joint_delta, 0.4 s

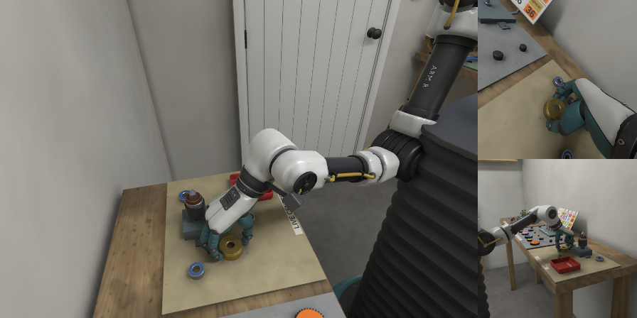R joints 17 -5 94 -7 -73 3, 532 -209 17, 0 0 -100, 100 -7 0, 46, tips 15 15 124, 25 76 125, 6 77 125, -10 43 56, -22 42 51. Torso joints 418. Base. Camera 659 123 492, -35 -73 -58, -88 47 -5

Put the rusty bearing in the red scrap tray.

R526505536491439513514t500494500i499508500m500507500r500497505l501498505 B500500500
